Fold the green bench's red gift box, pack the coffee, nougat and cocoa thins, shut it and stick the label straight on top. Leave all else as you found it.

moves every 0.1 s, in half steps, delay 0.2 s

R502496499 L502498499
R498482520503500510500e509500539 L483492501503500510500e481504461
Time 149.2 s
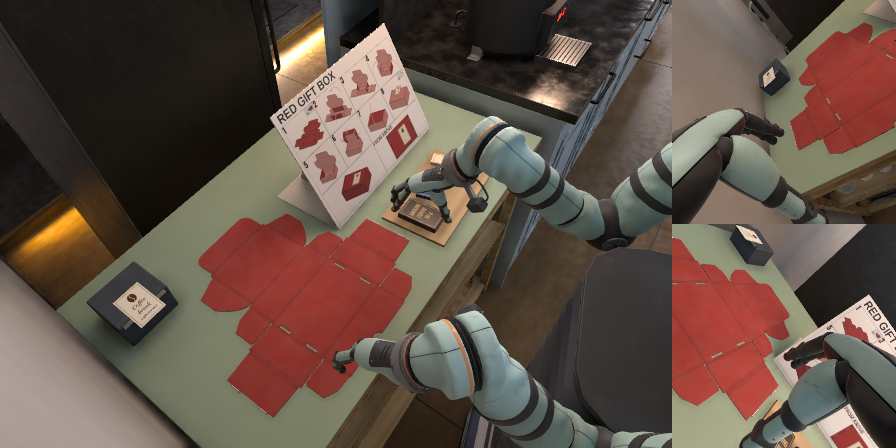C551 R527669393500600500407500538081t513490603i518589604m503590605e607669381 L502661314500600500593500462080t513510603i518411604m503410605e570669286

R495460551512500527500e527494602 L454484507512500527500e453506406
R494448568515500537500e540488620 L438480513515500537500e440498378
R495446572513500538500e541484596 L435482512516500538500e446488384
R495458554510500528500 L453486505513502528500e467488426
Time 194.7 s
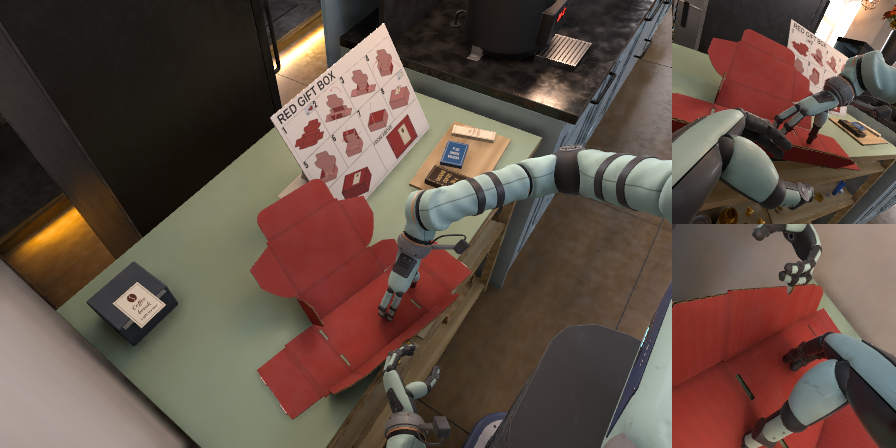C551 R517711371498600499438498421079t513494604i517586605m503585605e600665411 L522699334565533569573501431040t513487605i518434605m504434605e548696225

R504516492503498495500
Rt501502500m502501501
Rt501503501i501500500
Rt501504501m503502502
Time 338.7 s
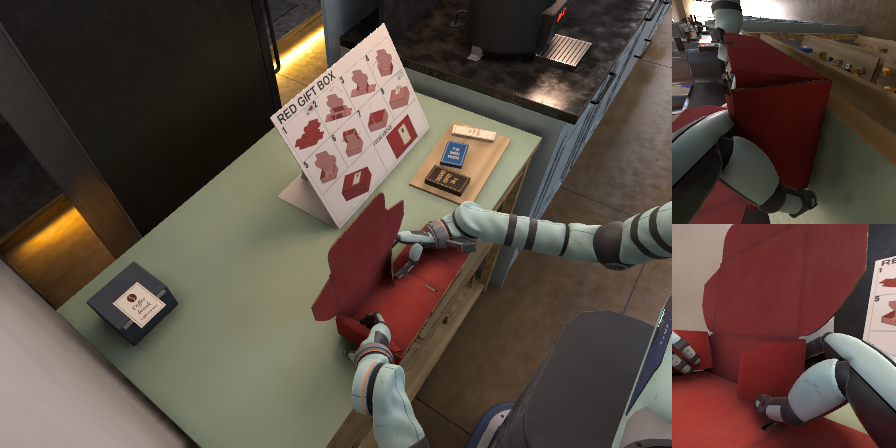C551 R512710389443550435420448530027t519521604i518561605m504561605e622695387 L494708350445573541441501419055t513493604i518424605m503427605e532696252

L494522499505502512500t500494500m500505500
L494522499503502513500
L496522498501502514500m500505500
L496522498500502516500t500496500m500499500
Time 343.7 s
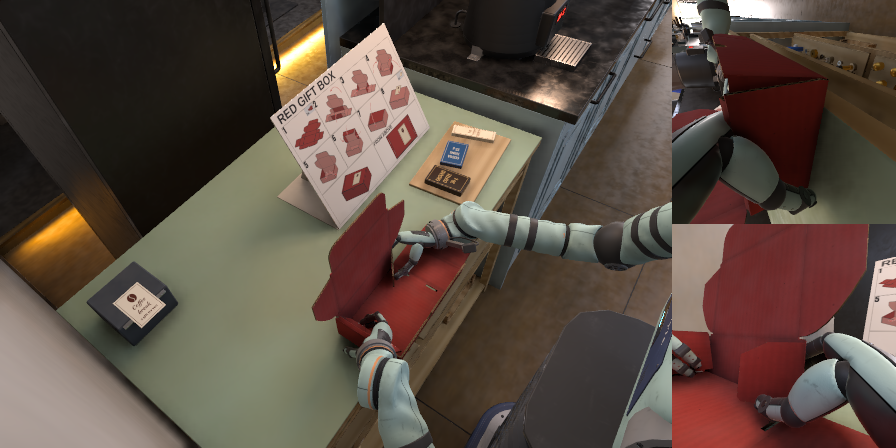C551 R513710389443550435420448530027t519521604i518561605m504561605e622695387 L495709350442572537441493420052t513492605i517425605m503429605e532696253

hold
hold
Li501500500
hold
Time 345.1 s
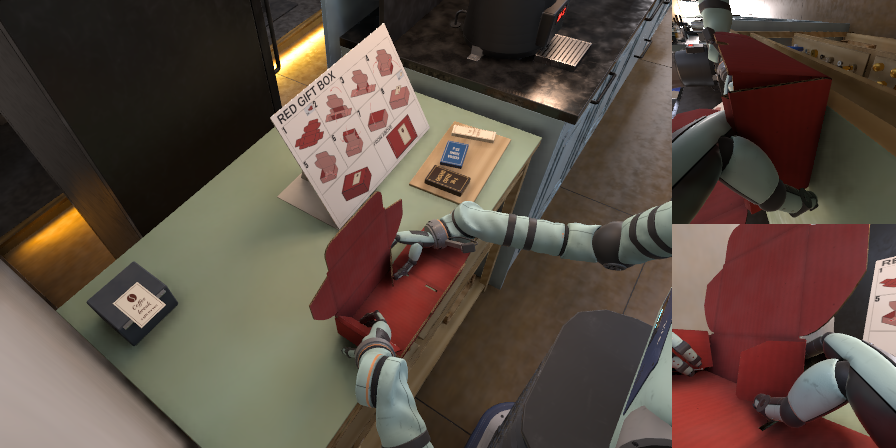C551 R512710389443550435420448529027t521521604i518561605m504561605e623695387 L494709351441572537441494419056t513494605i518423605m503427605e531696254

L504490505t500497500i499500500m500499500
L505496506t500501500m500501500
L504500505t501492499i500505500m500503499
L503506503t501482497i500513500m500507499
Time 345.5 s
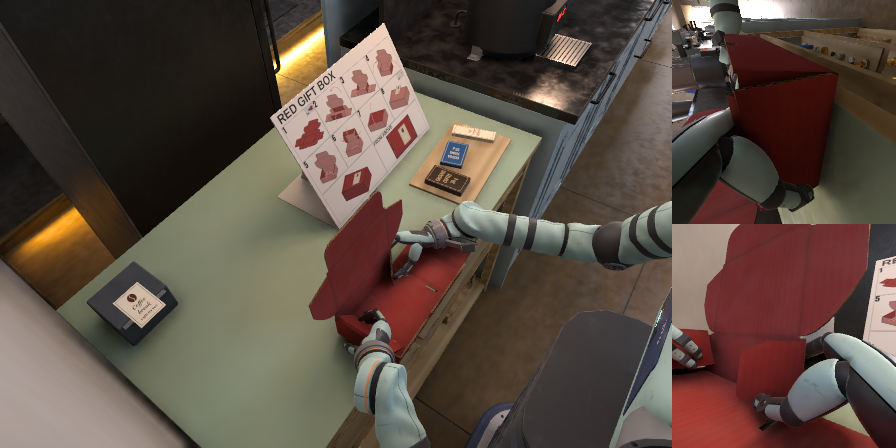C551 R512710389443550435420448529027t521521604i518561605m504561605e623695387 L494706352442568544440500420048t513488604i518424606m503431605e532696252

L501512502t502472493i500520499m500510498
L500514500i500517499
L500516500t503477493i500517497m500510498
R499502498498500494500 L501518502500500500500t503484496i500511498m500506500
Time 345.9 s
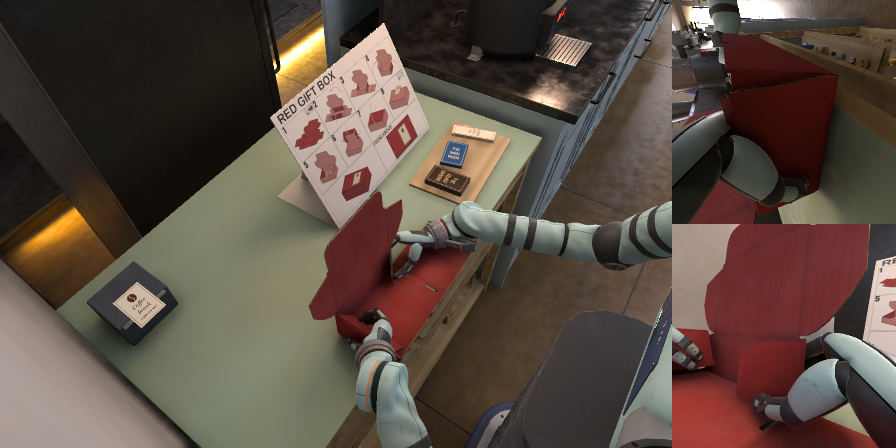C551 R512710389443550435420448529027t521521604i518561605m504561605e623695387 L495707352442568545439500420034t513479603i517430606m503435604e533696252

R498496501493500488500 Lt503489498i500506499m500504500
R502488512489508483500 Lt503493499i500502499m501502500
R512480524488518482500 Lt503496500i501500500m501501500
R520478530490516488500 Lt503498500i501499500m501501500
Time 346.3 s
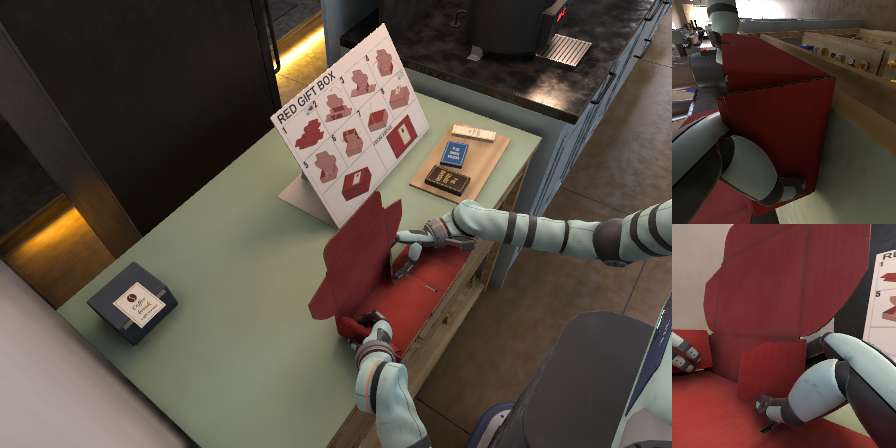C551 R512710389445551434418451530027t519521604i518561605m504561605e623694389 L495708352442569544440500420027t511478603i517435605m503440604e532696252

R524482532493508495500t499498500i500504500m500504500 Lt502499500i501499500m500501500
R525486534497502497500t500497500i500505500m500505500 Lt502500500i500499500m500501500
R527486532497500497500 Li500499500
R540482514493504485500 Lt502500500i500499500m501500500
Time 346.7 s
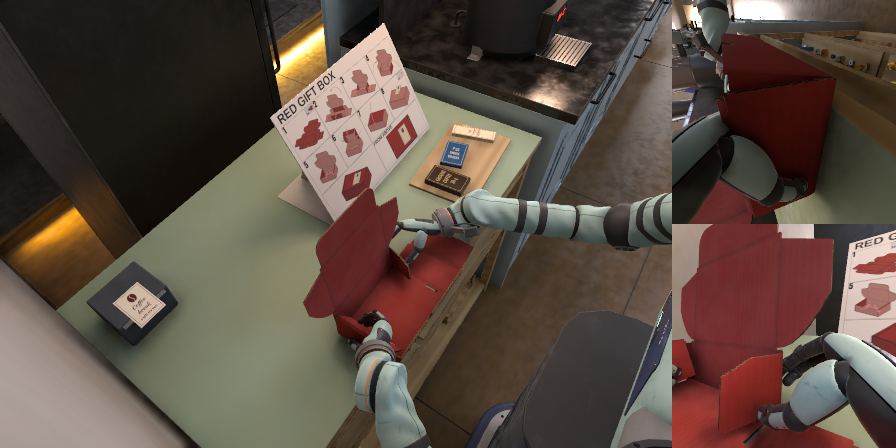C551 R516706395444551435417463542033t513515604i518561605m504561605e629691396 L495708352443570544439500420031t511480604i517433605m503439605e532696253

R558474486489510471500i500501500
R561468460488512466500 Lt501500500i500499500
R552464447488512466500
R543462439488512466500
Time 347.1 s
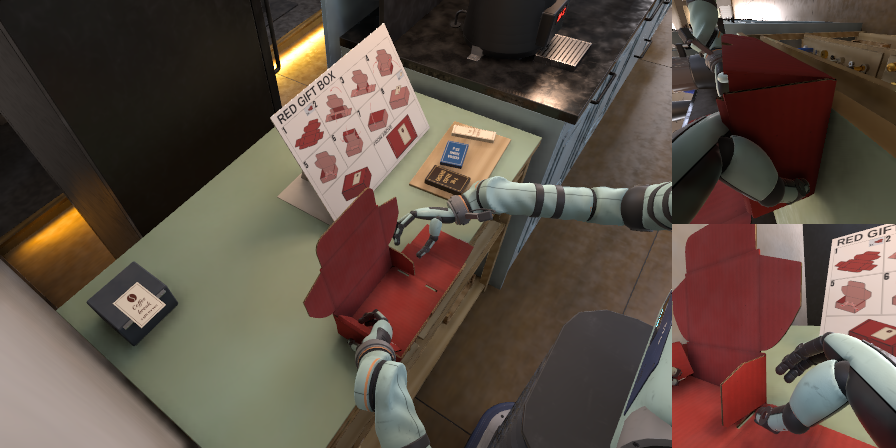C551 R525703398448555435415476547040t513513604i518565605m504566605e640684405 L495708352443570544439500421034t512481604i517431605m503438605e532696253

R536462437488512466500 Lm500501500
R523472455491508476500 Lt501498500i500501500
R507488481
R499496496
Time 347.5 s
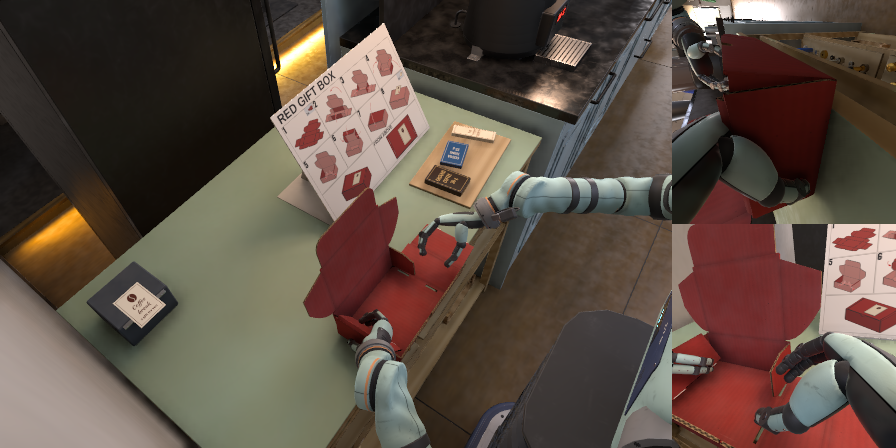C551 R535696387455560434417499556040t513513604i518565605m504566605e647682406 L495708352443570543439500421035t512482604i517431605m504438605e532696253

hold
Lt500499500
Li501500500
Lt501500500
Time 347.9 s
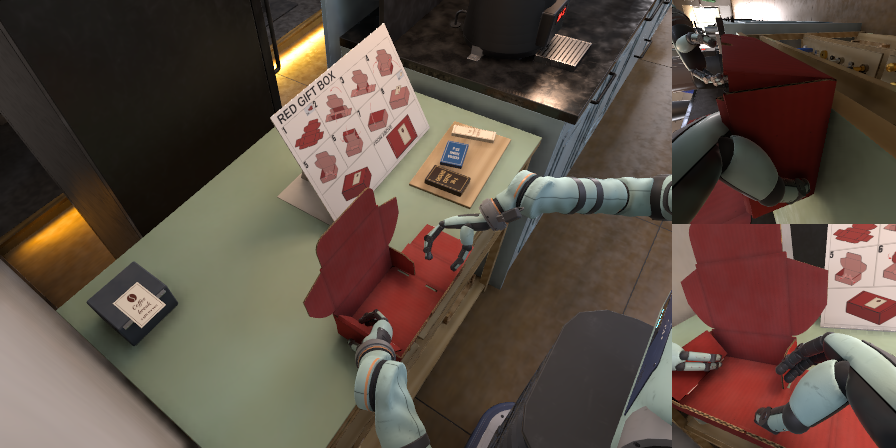C551 R537694383458561433419506558040t513513604i518565605m504566605e647682406 L495708352443570543439500421034t512481604i517431605m503438605e532696253

hold
R497500500
Lt500499500
hold
Lt500498500
Ri500501500
Rt500493501i500510499m500505500
Rt499478499i500525496m500518498
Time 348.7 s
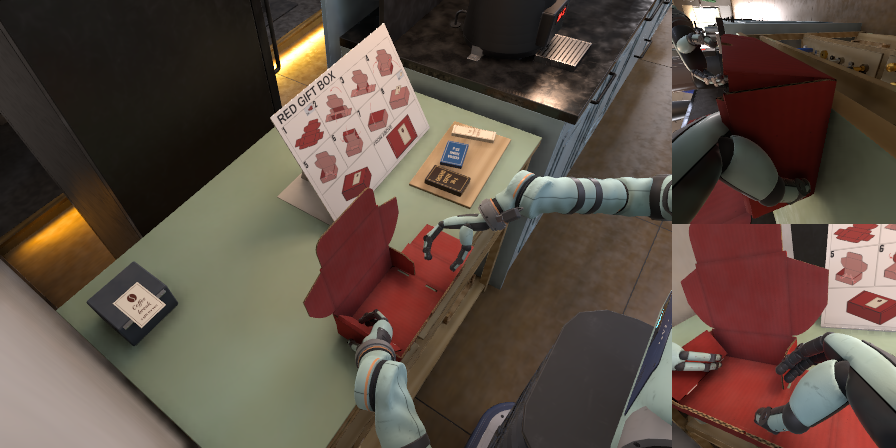C551 R537694383458561433418506557040t513513604i518565605m504566605e647682406 L495708352443570543439500421034t513481604i518431605m503438605e532696253

Rt499467493i500534490m500529494
Rt500466487i500532488m500535489
Rt499475486i500521488m500529487
Rt500486489i500512492
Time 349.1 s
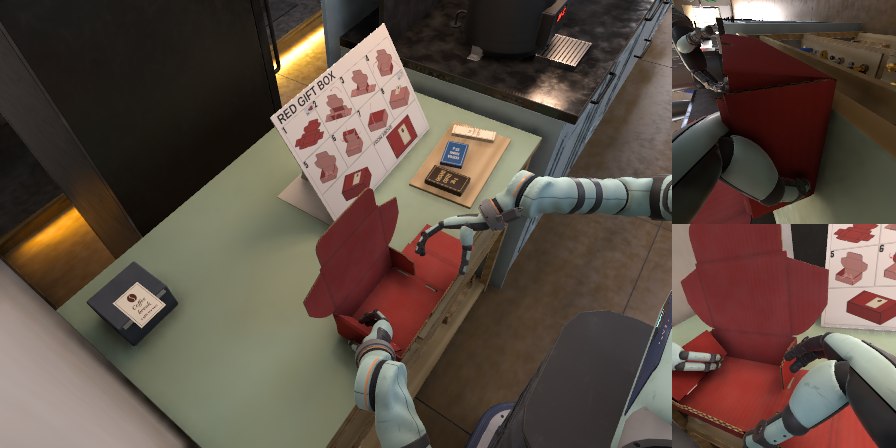C551 R537694383458561433418506557077t512494604i518587602m504581604e647682406 L495708352443570543439500421034t513481604i518431605m503438605e532696253

Rt501494494
Rt501498497
R500504500502500499500 Lt500499500
R499526498
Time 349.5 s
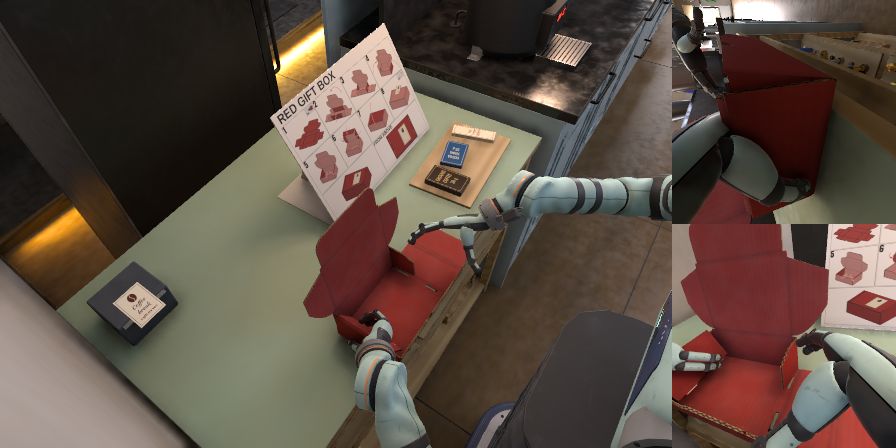C551 R537694383458561433418506557081t512469590i518610590m504610591e647682406 L495708352443570543439500421034t513481604i518431605m503438605e532696253

R496546498499500498500e502518477 Lt500500499
R493548501 Lt501500500
R488540505
R479522512 Lt500498500i500501500
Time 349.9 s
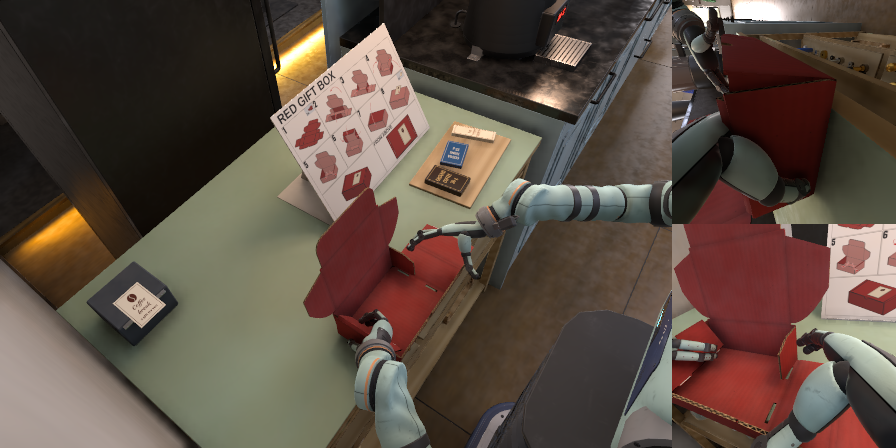C551 R537701383458562433418507557081t513469589i518610590m504610591e647684403 L495708352443570543439500421035t513482604i518431605m503438605e532696253

R473506520 Lt500496500i499502500m500502500
R468500521502498499500
R470498520 Lt500498500i500501500
R470498520500498500500 Lt500499500m500501500
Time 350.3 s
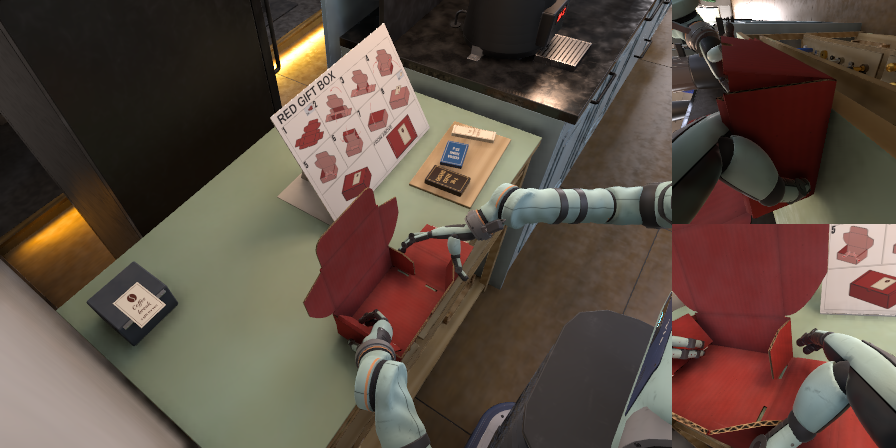C551 R532706386459562433418507557081t513469589i518610590m504610591e643685403 L495708352443570543439500421034t513481604i518431605m503438605e532696253

R472498516500496500500 Li500499500
R481498505500490500500 Lt500500499
R488498495500484500500
R490498490500480500500
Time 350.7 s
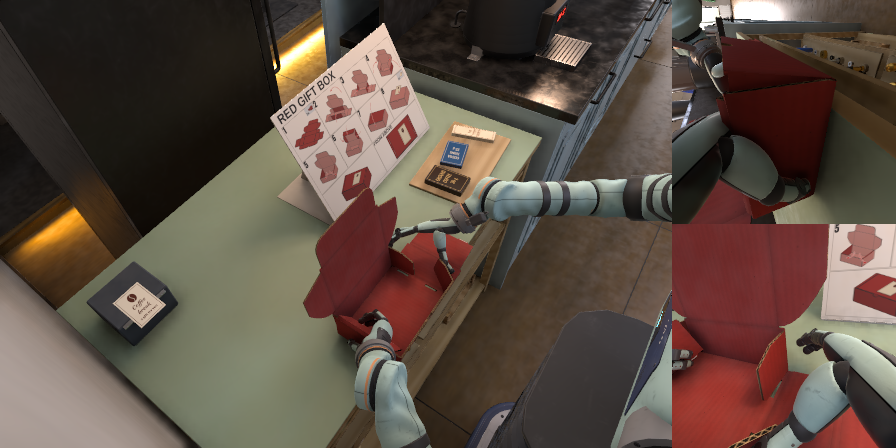C551 R526706390461562431416507554081t513469589i518610590m504610591e637683407 L495708352443570543439500420034t513481605i518431605m503438605e532696253

R491498492500482500500 L497512500t500499500
R493498495 L497508500t500496500i500502500m500502500
L497504500t500493500i500504500m500503500
L497500500
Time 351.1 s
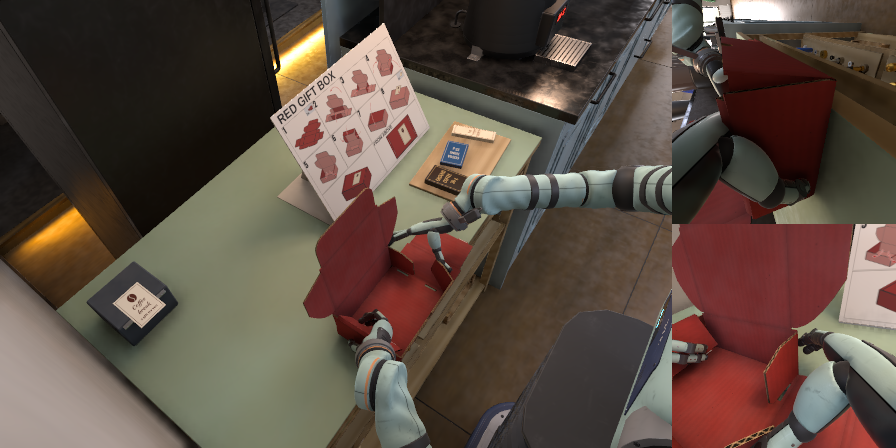C551 R524706388470562427410507543081t513469589i518610590m504610591e632680411 L495708352443570543439500420035t513482604i517431605m503438605e532696253

Rt500499500 L497498500t500497500i500501500m501502500
R503498497 Lt500498500m501501500
R506498495 Lt499500500i500499500
R506496492 L502500499
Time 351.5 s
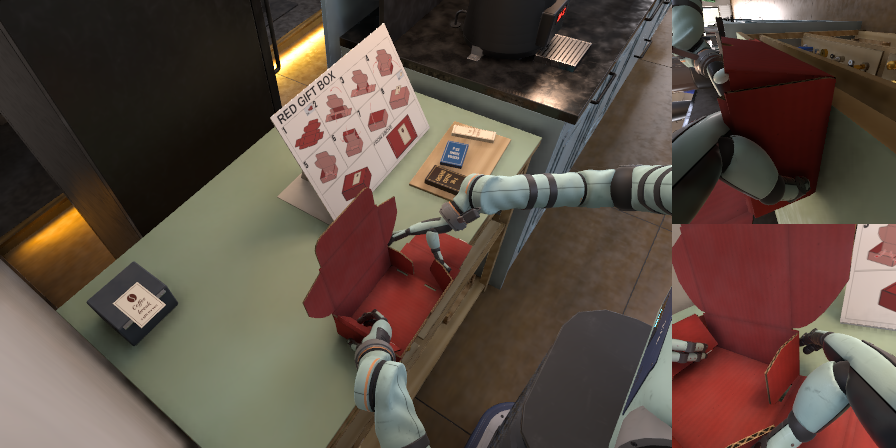C551 R524706388471562427410507543081t512469589i518610590m504610591e632679411 L495708352443569544439500421032t513480604i517432605m503439605e532696252

R506498492 Lt499500500i500499500m500501500
R506500495
R506498495t501500499
Li500499500
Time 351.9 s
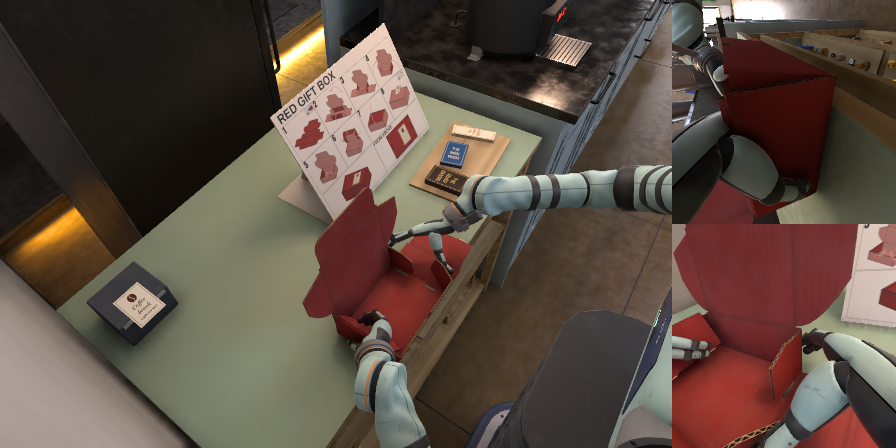C551 R525706387470562427410507543081t512468589i518610590m504610591e633680411 L495708352442569544439500421034t513481605i517431605m504438606e532696252

Rt500500499 Lt500500499m500501500
hold
Ri500499501
hold
Rt501500500i500498501 Lt500499500i500501500m499501499
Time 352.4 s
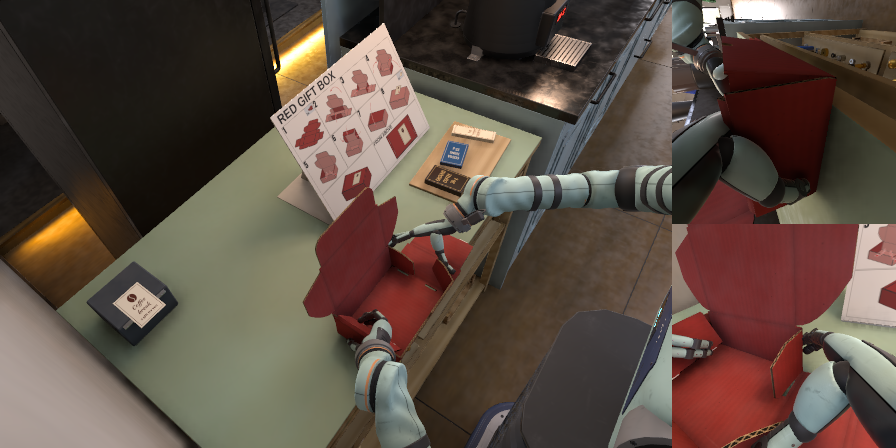C551 R526706387470562427410507543081t512469588i518611589m504610591e634680410 L495708352442569544439500421035t513482604i517431605m504438606e532696252

Lt501497500i500502500m499502499
R503498497t501500501 Lt501496500
Li500502500
Lt500499500i500501500
hold
Rm500499501 Lt500501501i500499500m501501500
Ri500500501m500495504
L500498500
Rm500496504 L500496500
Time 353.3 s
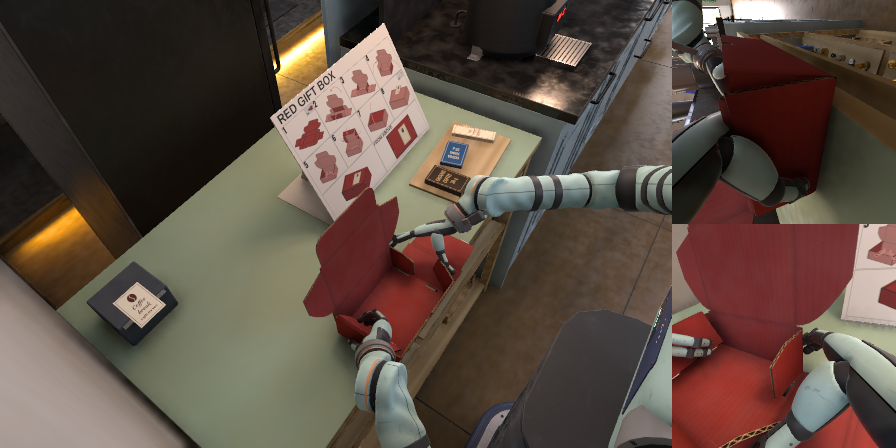C551 R526706387470562427410507543081t513469589i518610589m504610591e634680410 L495708352442569544439500421033t513481604i517432605m503438605e532696252

R500498497m500496504 L499496498501500502500e505502503
R500500497t500505503i500495503m500499500 L499496498
R500500497500498500500t500513508i500489506m500496500
Rt500521512i500484508m500493501
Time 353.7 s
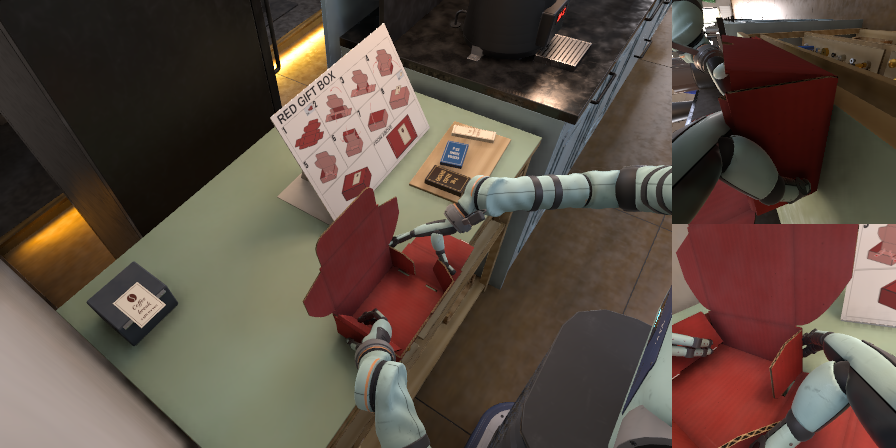C551 R526706387470562427410507543081t513469589i518611589m504606595e634680410 L495708353442568545439500421035t513482605i517431605m504438606e532696252

Rt500519510i500486507m500492502
Rt500514507i500487506m500493503
R502500496t500509504i500488505m500495502
Rt501507503i500489505m500496502
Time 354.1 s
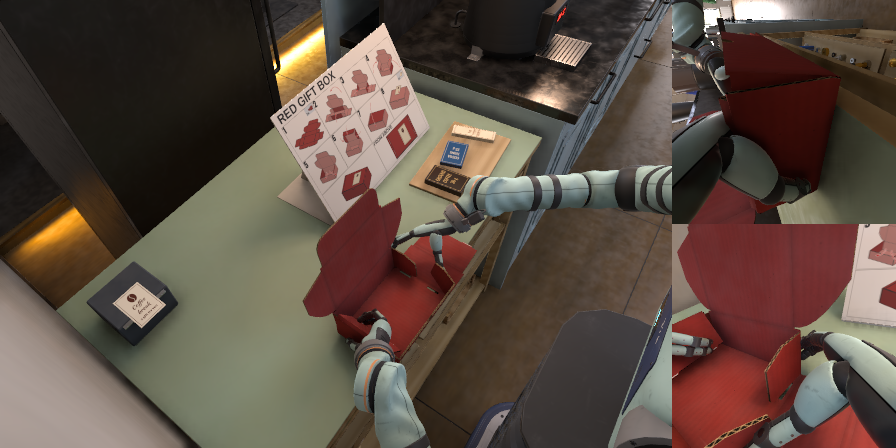C551 R526706387471562427410507542081t512484599i517601595m504600596e634680410 L494707352442568545439501421035t513482605i517431605m504437606e533696252

Rt501512504i500490505m500496503
Rt501512503i500490505m500495503
Rt501509501m500496503
Rt500501499i501493504m500496503
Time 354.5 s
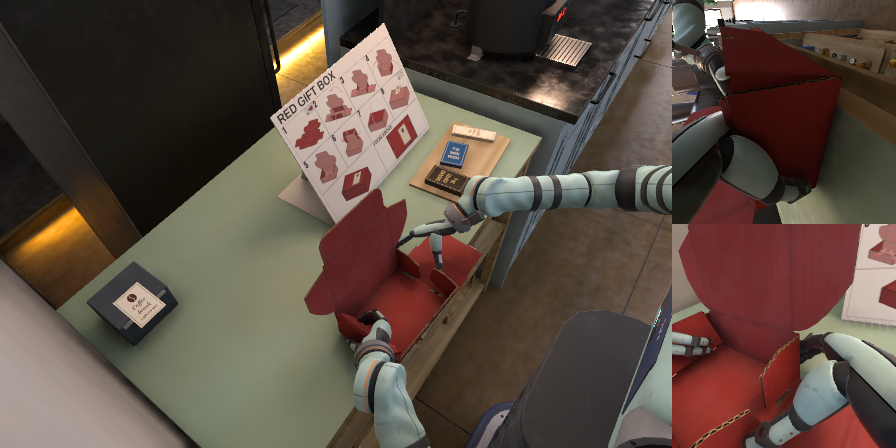C551 R526706387471562427410507542081t512492603i517595598m504595598e634680410 L494707352443568545439501421035t513482605i517431605m504437606e533696252

Rt500494499i501497503m500498503
Rt500493499i501498502m500500502 L501498502498502501500
Rt500487498i501505498m500507498 L503498500498510501500
Rt501478491i501513492m500513493 L503500497498514501500
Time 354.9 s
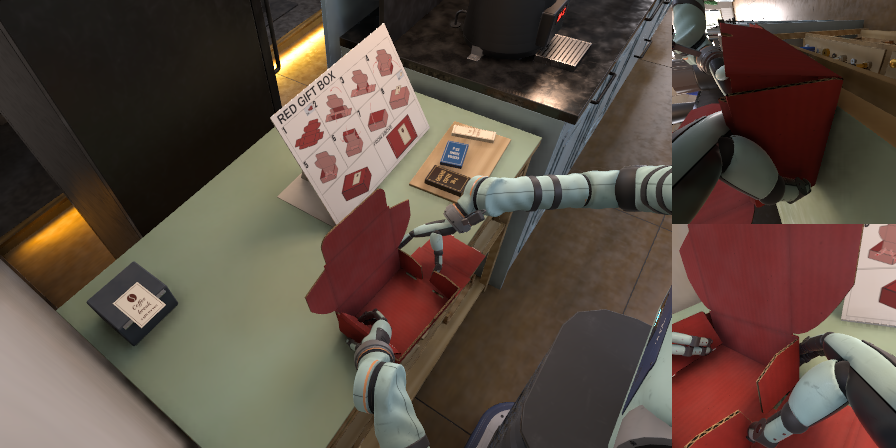C551 R526706387471562427410507542079t512499604i517591602m504590603e634680410 L495707352443568546438501421035t513482605i517431605m504436606e532696252

Rt502476487i501516490m500515491 L502504499
Rt504481485i501515490m500515490 L502508499500502500500
Rt500488488 L502512499m500501500
R507498505500502500500t500493491 L499514498
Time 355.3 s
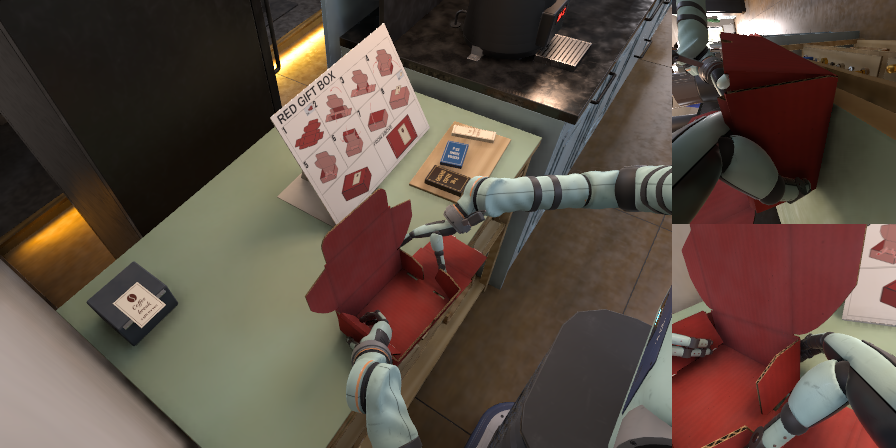C551 R526706386471562427410507542081t512477597i518602596m504601598e634680410 L495708353446568549433500426034t513482605i517431605m504438606e529694251

R522496518500508500500t497496493
R539492519502514496500t499499499 L499512498
R551482489506520485500t500500501e547500495
R549468459514524476500e531506487
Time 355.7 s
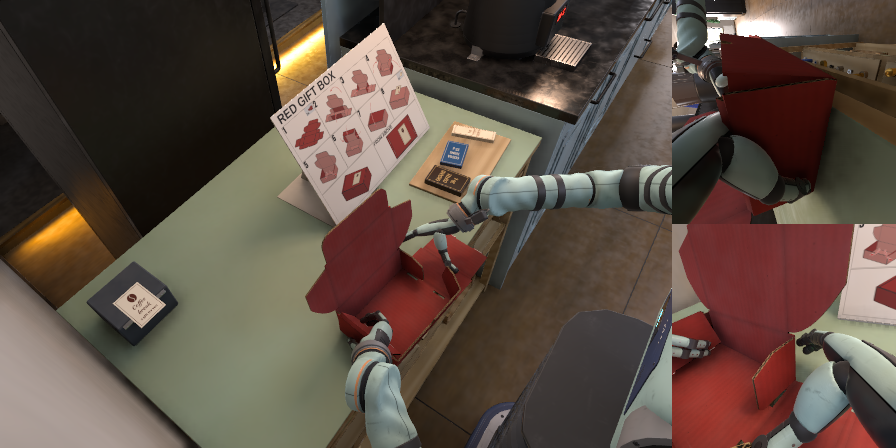C551 R528706387470561427410507543081t513469588i518610590m504610591e637679410 L495708353447570549432500426034t513482605i517431605m504438606e528694251

R529458453527524473500
R506454456538522474500
R487460459546522475500
R472470460551522476500
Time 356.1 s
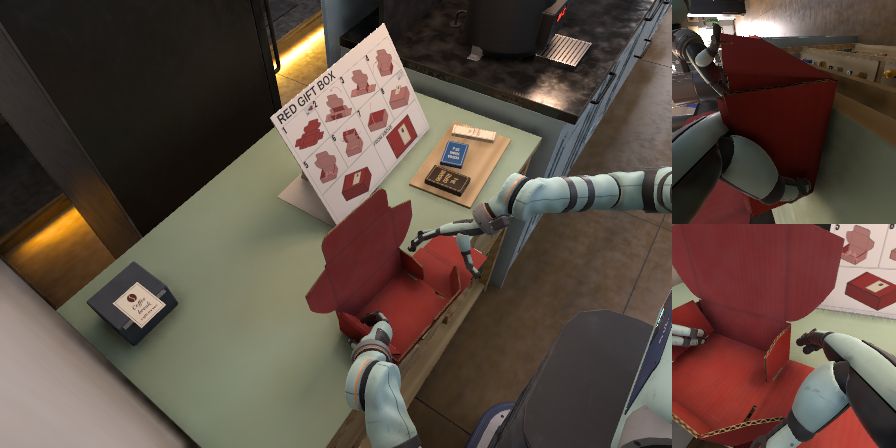C551 R538702384467571437420514558081t512469589i518610590m504611591e642680409 L496708353448570548432500426034t513482605i517431605m504438606e528694251

R458486462553522479500
R454496466548520483500
R471496477528512490500
hold
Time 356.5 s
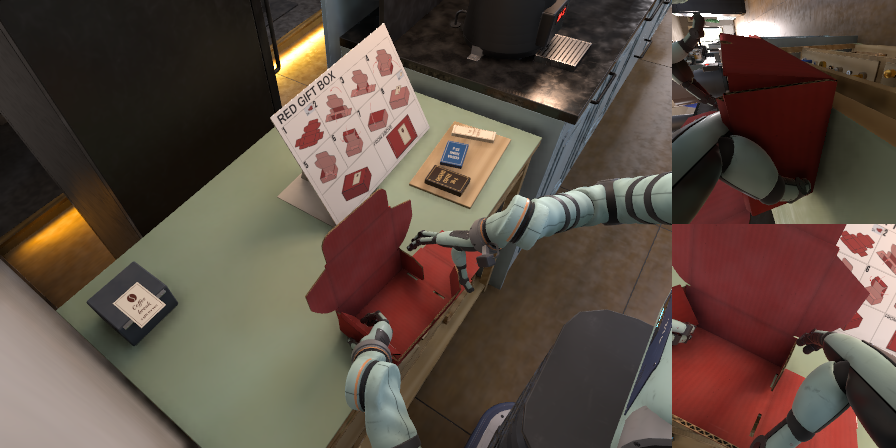C551 R533696376475594476435502576081t513469589i518610590m504611591e619684404 L496709353448570548432500426034t513482605i517431605m504438606e528694251

hold
hold
hold
hold
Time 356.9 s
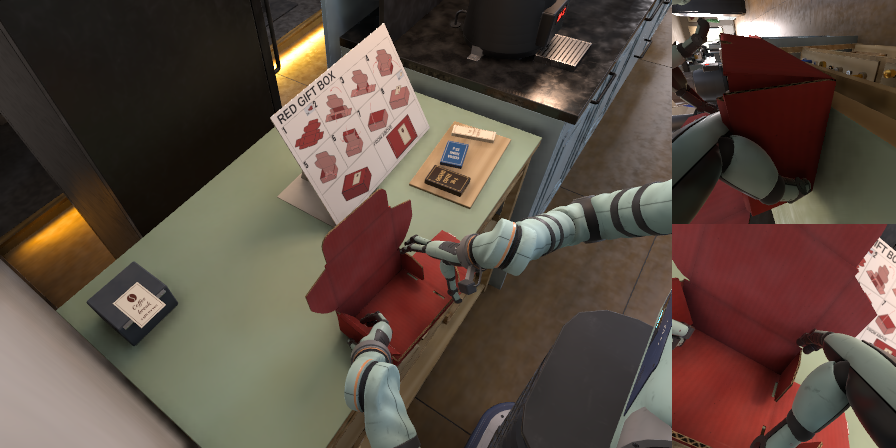C551 R530696374478597489439495579081t513469589i518610590m504611591e610686398 L495709352448570548432500426034t513482605i517431605m504438606e528694251

R497498500
hold
hold
R503502497501502502500
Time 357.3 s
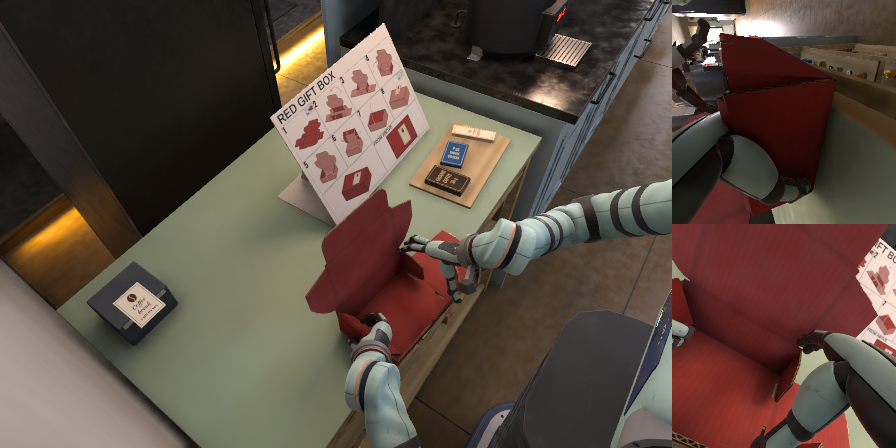C551 R530696374478597489439495579081t513469589i518610590m504611591e610686398 L495708352448570548432500426034t513482605i517431605m504438606e528694251

R505508496
R503510495503502500500
R503510495503502500500
R502508496
